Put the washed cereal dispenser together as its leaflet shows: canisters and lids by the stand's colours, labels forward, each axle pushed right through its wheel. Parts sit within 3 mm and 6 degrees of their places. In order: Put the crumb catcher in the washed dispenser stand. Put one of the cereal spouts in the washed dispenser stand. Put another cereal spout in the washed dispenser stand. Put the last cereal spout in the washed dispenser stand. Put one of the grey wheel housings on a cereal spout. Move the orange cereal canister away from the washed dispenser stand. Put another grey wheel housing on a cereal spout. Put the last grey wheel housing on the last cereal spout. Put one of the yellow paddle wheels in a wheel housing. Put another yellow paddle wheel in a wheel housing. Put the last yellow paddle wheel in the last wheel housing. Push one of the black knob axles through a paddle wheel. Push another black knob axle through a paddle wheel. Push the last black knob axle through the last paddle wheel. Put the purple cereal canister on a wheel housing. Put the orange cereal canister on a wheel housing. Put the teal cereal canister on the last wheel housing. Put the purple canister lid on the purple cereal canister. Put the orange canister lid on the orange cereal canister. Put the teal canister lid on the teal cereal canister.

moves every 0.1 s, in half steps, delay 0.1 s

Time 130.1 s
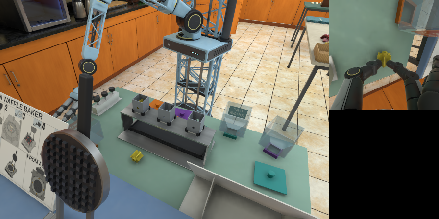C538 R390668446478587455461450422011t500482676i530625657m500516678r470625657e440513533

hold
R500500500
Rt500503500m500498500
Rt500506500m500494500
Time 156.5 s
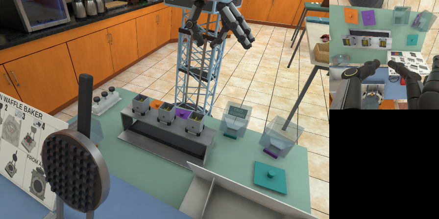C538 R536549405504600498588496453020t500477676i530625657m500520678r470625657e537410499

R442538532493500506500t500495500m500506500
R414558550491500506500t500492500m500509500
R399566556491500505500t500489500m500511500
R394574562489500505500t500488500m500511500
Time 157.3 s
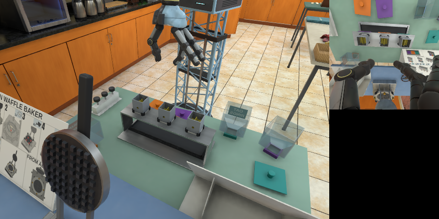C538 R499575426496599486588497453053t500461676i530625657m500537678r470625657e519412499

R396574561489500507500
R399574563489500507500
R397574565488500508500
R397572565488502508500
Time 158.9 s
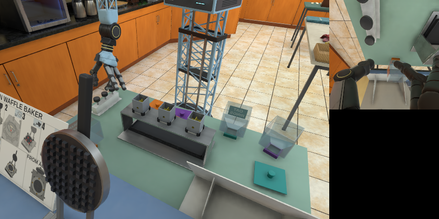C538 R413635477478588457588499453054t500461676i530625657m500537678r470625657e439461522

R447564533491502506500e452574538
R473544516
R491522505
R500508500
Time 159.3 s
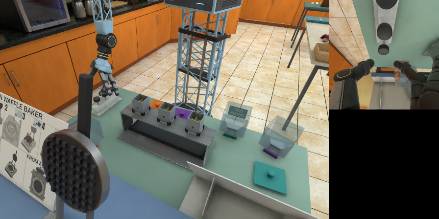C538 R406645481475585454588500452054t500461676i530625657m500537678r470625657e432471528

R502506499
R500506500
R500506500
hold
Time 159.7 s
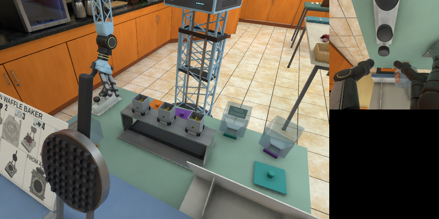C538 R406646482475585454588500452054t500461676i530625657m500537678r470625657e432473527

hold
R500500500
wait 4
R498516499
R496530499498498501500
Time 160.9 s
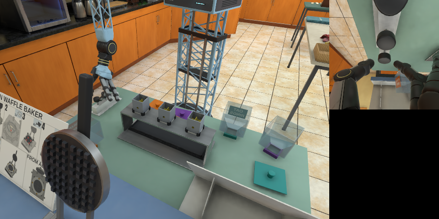C538 R405654481475585453588500453053t500461676i530625657m500537678r470625657e430480527

R501516502t500503500i500501500m500498500r500500499
R500506500i500500501m500496499r500499500
Ri500502499m500501500r500501498
Rr500503497
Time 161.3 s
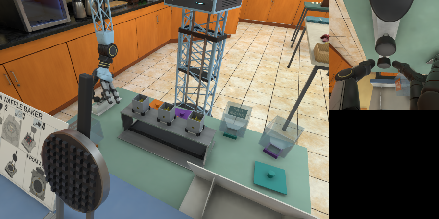C538 R405657481475585453588500453046t500463676i530625657m500532678r470620661e430484526

Rt500501500m500499500
Rt500505500m500495500
Rt500508500m500492500
Rt500511500m500490500
Rt500502500m500498500
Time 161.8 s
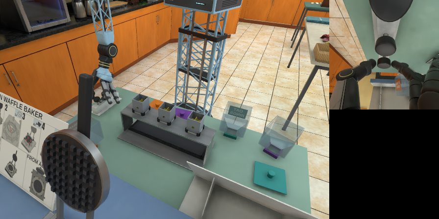C538 R405657481475585453588500453036t500469676i530625657m500528678r470620661e430484526

Rt500507498i500498502m500488497r500502498
Rt500514495i500494505m500476491r500499501
Rt500520493i500490508m500469487r500495504
Rr500494505
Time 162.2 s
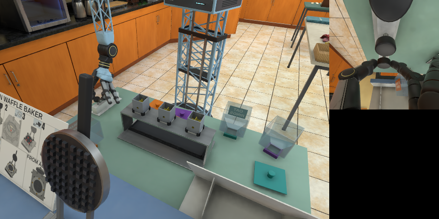C538 R405657481475585453588500453031t500471676i530621660m500525678r470618663e430484526

Rt500521492i500492506m500469487r500493505
R500494500i500492505r500494505
R500470500i500492505r500494504e501474510
R500438500500502500500t500521493i500492505e507440517
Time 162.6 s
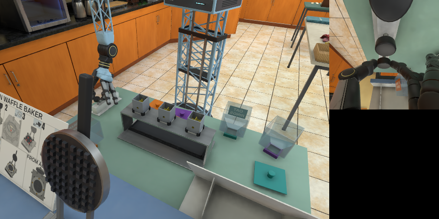C538 R405657481475585453588500453030t500471675i530612667m500525677r470611668e430484526

R503400497497512495500i500492505r500498501e515404525
R511376493492522488500i500492505e523384533
R526368483488538480500i500493504e530378535
R545378473486554473500e534388534
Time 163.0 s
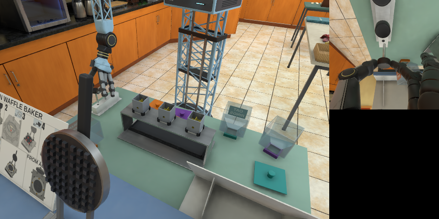C538 R407636480474584453582494444030t500472675i530601674m500525677r470603673e434460532

R560398467483562467500e535408522
R567416463480562466500e535426513
R573434464481562468500e531444506
R578446467481562468500e528456503
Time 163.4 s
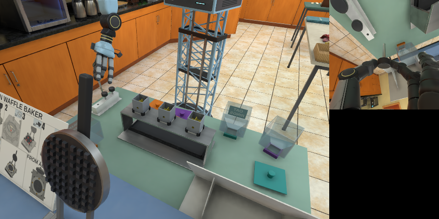C538 R417617475473585454552473419030t500472675i530598675m500525677r470603673e440447534

R583456469481562468500
R585464471479562466500
R590472472479562466500
R590480474479562468500
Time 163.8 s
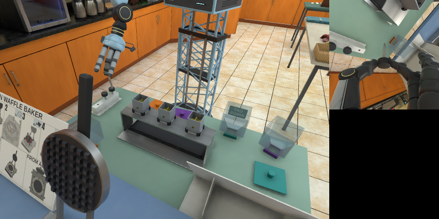C538 R436607468472584454498452412030t500472675i530598675m500525677r470603673e445439534

R595486474479560468500e489514499
R597492476479560466500e480528501
R601498481479560466500e471544500
R601502481479560466500e467558494
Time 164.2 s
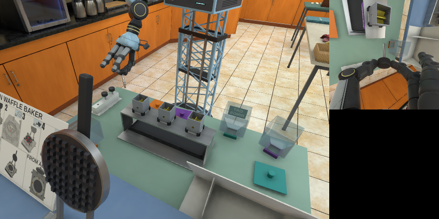C538 R456604463471584455450446432030t500472675i530598675m500525677r470603673e443443533

R605510482479560466500e462576490
R605514484479560466500e460594484
R603520489477556469500e469602469
R597522490474554472500e491588442
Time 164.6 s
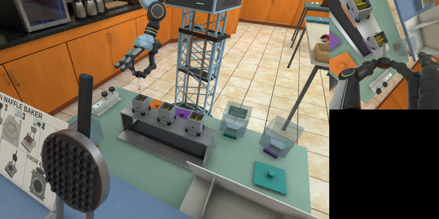C538 R477606459472584455416455470030t500472675i530598675m500525677r470603673e435460529

R597528490470550475500e511584416
R595532493469546477500e524588404
R592536494465544478500e536594395
R588540497463540479500e553602388
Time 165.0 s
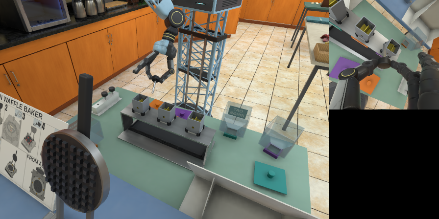C538 R494611458470580449406468506030t500472675i530598675m500525677r470603673e437473516

R586544497462538481500e566606383
R579550495461530486500e584608380
R569554494462524490500e597604385
R564558493462518491500
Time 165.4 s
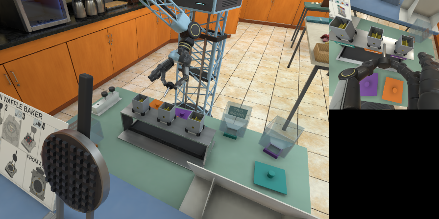C538 R513621456465568436408489539030t500472675i530598675m500525677r470603673e455499488

R551562490468514496500e610596408
R531568485474506503500e609580421
R517556477481500507500e579556448
R504534482e527534484
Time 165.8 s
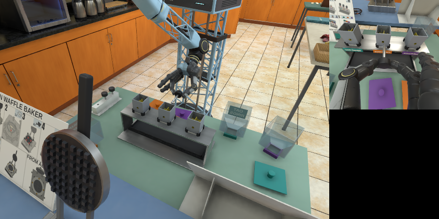C538 R523634453461554425411500546030t500472675i530598675m500525677r470603673e473518474

R489506490e500502500
R492498494e494490502
R498500492e498494501
R496500493
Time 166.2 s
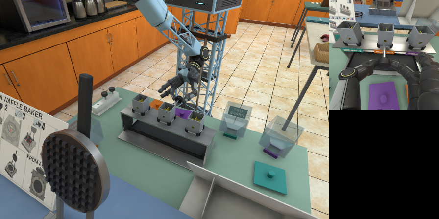C538 R522636451460552425411500546030t500472675i530598675m500525677r470603673e474518474

hold
R498498499
R499500498
R499500498
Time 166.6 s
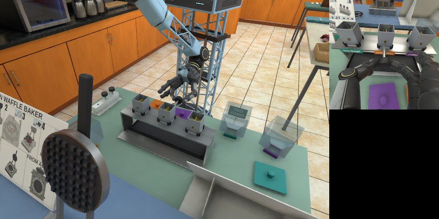C538 R521636450460552425411499546030t500472675i530598675m500525677r470603673e473517474

hold
hold
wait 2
R498500499
R495500497
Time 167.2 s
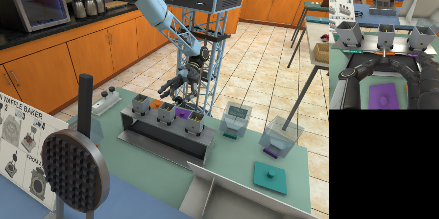C538 R521636450460552425411499546030t500472675i530598675m500525677r470603673e473517474

R492500494501500498500
R494500491
R493498489
R495500491
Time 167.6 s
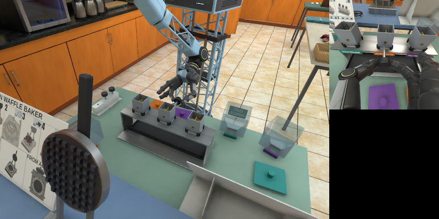C538 R520636449461553425411500546030t500472675i530598675m500525677r470603673e472515474

R494500491
R494500491
R493498489
R495500489
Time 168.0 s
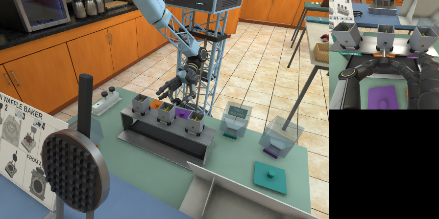C538 R519636447461553425411500546030t500472675i530598675m500525677r470603673e471514475

R495500489
R495500491
R495498489
R495498489
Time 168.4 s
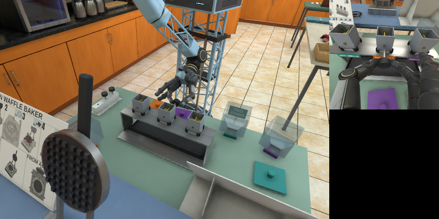C538 R518636445461553425412500547030t500472675i530598675m500525677r470603673e471513475

R495500489
R495500491500498500500
R495500491
R495498491
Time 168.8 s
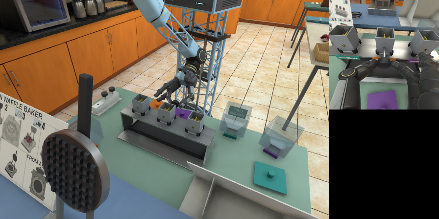C538 R517636442461553425411500546030t500472675i530598675m500525677r470603673e470512475

R495498489
R495498489
R495500489
R495500491
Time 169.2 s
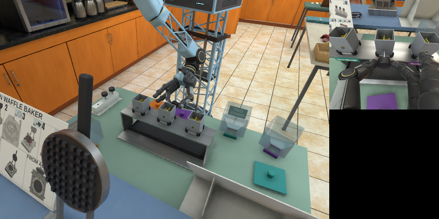C538 R515636440461553425411500546030t500472675i530598675m500525677r470603673e470511475

R495500491
R494500491
R493500489
R495500489
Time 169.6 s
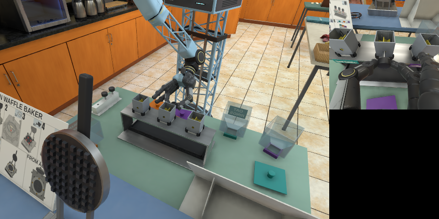C538 R514636438461553425411500546030t500472675i530598675m500525677r470603673e470510476

R495500491
R495500491
R495498489
R495498489
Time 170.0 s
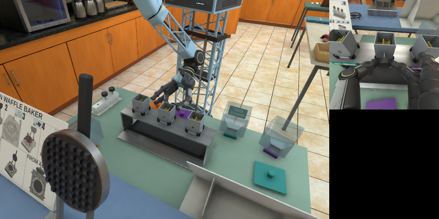C538 R513636436461553425411500546030t500472675i530598675m500525677r470603673e469509476

R495498489
R495500491
R495500489
R495500489
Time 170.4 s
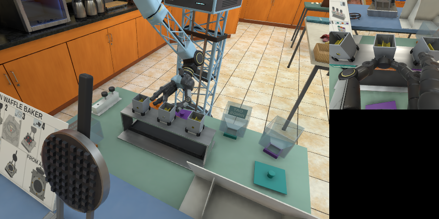C538 R512636434461553425411500546030t500472675i530598675m500525677r470603673e469508476

R496498493
hold
hold
R499500498
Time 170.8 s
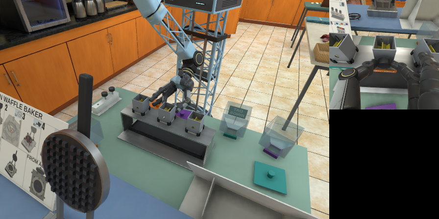C538 R511636433461553425411500546030t500472675i530598675m500525677r470603673e469507476

hold
Rt500510497m500483495r500503498
Rt500499500m500499500r500501500
Rm500501500
hold
Rt500499500r500501500
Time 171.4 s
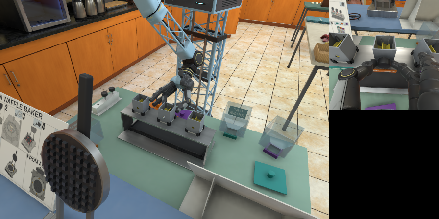C538 R512636433461553425411500546034t500470676i530598675m500527678r470603673e469507476

Ri500502499m500501500
Rt500495500i500505497m500505500r500503498
Rt500492500i500515491m500508500r500509494
Rt500494500i500516490m500509500r500516489
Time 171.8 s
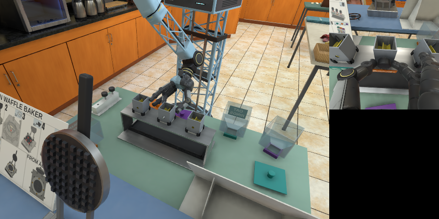C538 R511636433461553425411500546039t500467676i530601674m500529677r470603673e469507476

Rt500497500i500515490m500508500r500513491
Ri500511492m500506501r500507495
Ri500510492m500500501r500505496
R502500506i500511491m500498500r500506495
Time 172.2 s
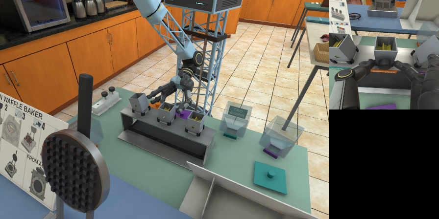C538 R511636432461553425411500546052t500463676i530619662m500538678r470617664e469507476

R506498515m500497500
R513496524i500504497m500498500r500505495
R517494531i500499500r500504497
R515496525r500503497
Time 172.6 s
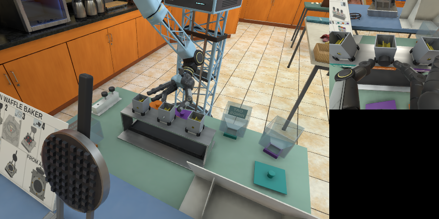C538 R513636436461553425411500546049t500463676i530627655m500535678r470621660e469508476

Ri500500499
Ri500505496
R500500500i500505496
Ri500505496
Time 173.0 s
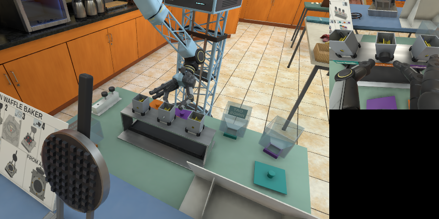C538 R514635438461553425411500546049t500463676i530622660m500535678r470625657e469509476

R493500512505500497500t500498500i500502498m500502500
R480500534517498487500
R458502559529496476500i500501499
R436506579537496469500e416396579
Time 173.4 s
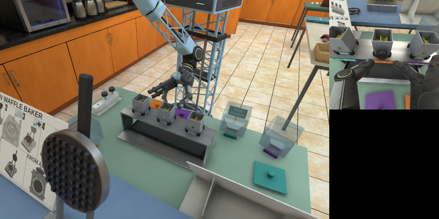C538 R511636444467564430411503545052t500462676i530623659m500536678r470625657e462502481

R420510586541496468500
R414512579542496470500
R410514572540496473500
R406514565541496474500
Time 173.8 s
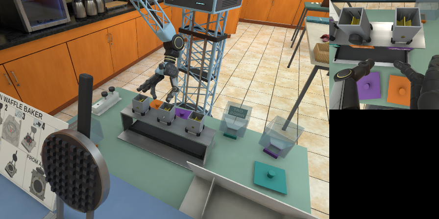C538 R494639461483585450411508545052t500461676i530623658m500537678r470625657e447481499

R404514559539496477500e479410562
R403512555540498479500e500420537
R399510556540498479500e523428508
R396508553540498479500
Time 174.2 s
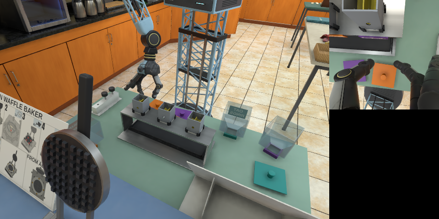C538 R475642473497596474412510546052t500461676i530623658m500537678r470625657e445466509

R394508551540498481500
R392506552540498481500
R387502555541498483500
R382500561541498485500
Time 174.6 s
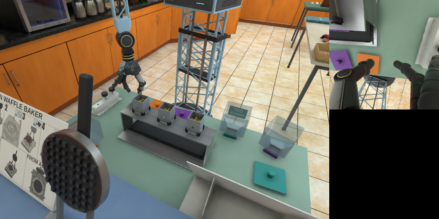C538 R454644485511599500413510547052t500461676i530623658m500537678r470625657e456461499

R382500563542498487500
R385498566544498486500e528568443
R388496570544496488500
R397496569542496489500
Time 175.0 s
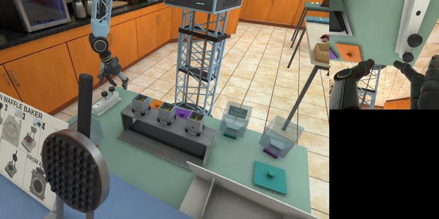C538 R434644497521595524413507549052t500461676i530623658m500537678r470625657e460469490

R420502557537496492500
R447506541529496494500
R475508521518498497500
R492510508
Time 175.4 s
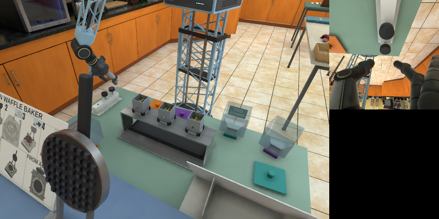C538 R419644508526586545412501548052t500461676i530623658m500537678r470625657e460484486

R499510502
R500508500
R499506498
R502504499
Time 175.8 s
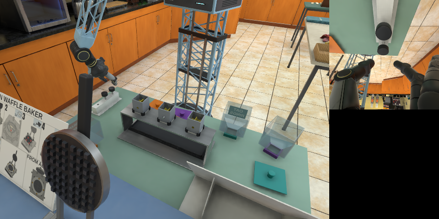C538 R419646508525585546412500548052t500461676i530623658m500537678r470625657e460488485

hold
R500502500
hold
hold
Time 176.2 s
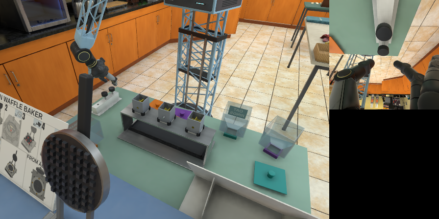C538 R419647508525585546412500548052t500461676i530623658m500537678r470625657e460488485

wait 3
R503514497
R507530494
R507538494
R503538497t500501500i500501499m500498500
